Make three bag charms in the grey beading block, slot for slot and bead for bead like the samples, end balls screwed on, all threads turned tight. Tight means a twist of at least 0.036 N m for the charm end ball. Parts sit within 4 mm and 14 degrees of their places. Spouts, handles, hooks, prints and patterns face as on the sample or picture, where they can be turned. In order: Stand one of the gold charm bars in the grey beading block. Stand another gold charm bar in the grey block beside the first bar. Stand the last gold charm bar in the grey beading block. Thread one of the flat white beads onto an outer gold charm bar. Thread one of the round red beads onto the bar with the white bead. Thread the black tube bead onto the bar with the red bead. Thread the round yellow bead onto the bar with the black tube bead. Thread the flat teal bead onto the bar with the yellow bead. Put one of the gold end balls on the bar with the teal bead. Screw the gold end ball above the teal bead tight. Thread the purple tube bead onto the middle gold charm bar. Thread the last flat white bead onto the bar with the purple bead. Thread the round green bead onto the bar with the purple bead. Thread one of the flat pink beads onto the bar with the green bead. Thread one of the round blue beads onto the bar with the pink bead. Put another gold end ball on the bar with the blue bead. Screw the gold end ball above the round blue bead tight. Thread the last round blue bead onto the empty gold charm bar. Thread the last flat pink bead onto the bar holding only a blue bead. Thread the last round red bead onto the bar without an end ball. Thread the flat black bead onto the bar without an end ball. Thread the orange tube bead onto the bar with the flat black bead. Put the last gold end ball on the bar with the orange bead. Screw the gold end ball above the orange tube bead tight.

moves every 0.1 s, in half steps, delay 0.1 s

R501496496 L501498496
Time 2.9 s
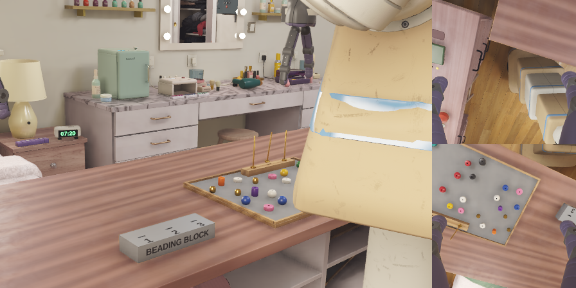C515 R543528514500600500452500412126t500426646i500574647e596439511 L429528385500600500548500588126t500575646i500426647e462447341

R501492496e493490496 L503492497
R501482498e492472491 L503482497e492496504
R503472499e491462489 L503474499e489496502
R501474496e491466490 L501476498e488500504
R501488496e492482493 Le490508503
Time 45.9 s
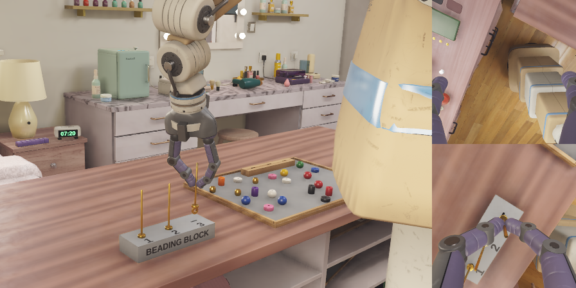C515 R494574473509596526595500468000t500492646i500508647e520475482 L436524360500600500535500594126t500575646i500426647e473446321

hold
hold
hold
R504500501
R504502501
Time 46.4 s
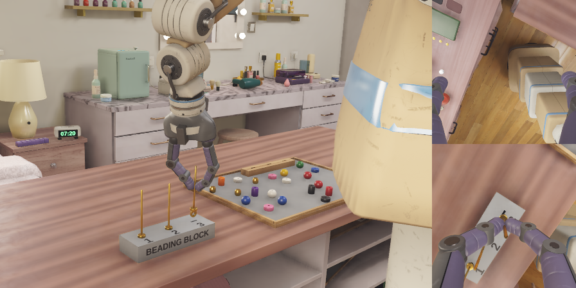C515 R494574473509596526595500468000t500492646i500508647e520475482 L436524360500600500535500594126t500575646i500426647e473446321

R504502501
R504502501
hold
hold
hold
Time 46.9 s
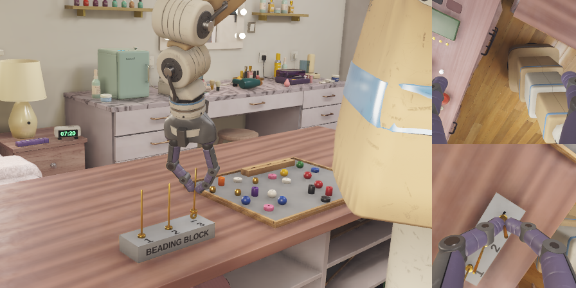C515 R494576473509596526595500468000t500492646i500508647e520476482 L436524360500600500535500594126t500575646i500426647e473446321

R504498501499500497500
R501498504
R501502504501500498500
R504504501501500498500
R504506499
R503506499
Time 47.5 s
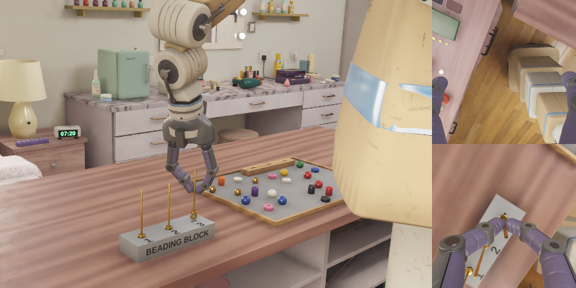C515 R494577474511596526595498468000t500492646i500508647e520477481 L436524360500600500535500594126t500575646i500426647e473446321

R502504501
R504502501
hold
hold
hold
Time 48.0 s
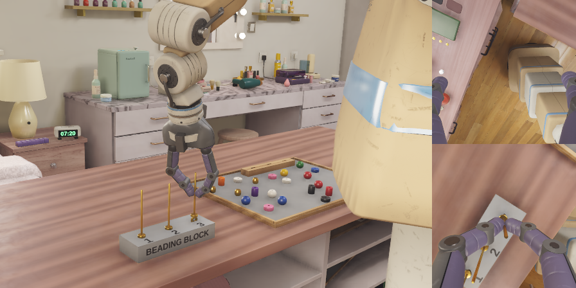C515 R494578474511596526595498468000t500492646i500508647e520478481 L436524360500600500535500594126t500575646i500426647e473446321

R503500499
R503502499
R502506501
R502508501
R503508499
R504504499
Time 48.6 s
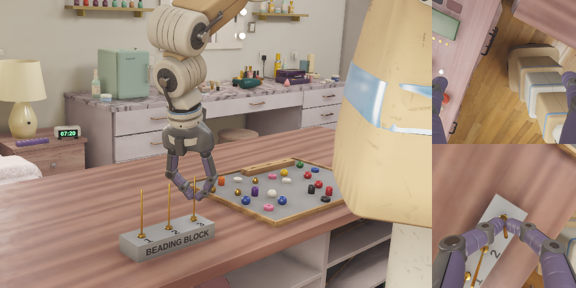C515 R493580474511596526595498468000t500492646i500508647e519479481 L436524360500600500535500594126t500575646i500426647e473446321

hold
R504498501
hold
hold
Rt500503499i500495499
